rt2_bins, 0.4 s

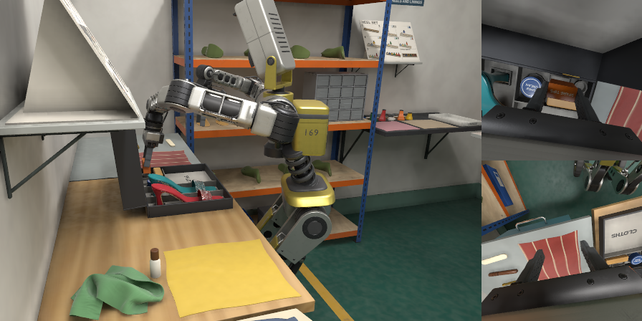R 336 -332 182, 9 3 -99, -30 95 0, 70. L 508 -42 88, 20 7 -98, 31 -95 -1, 49. Base. Camera 173 1336 531, -1 -95 -30, -100 0 2

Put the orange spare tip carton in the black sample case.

0 128 128 128 128 128 128 93 128 127 111 128 128 130 148 128 128 128
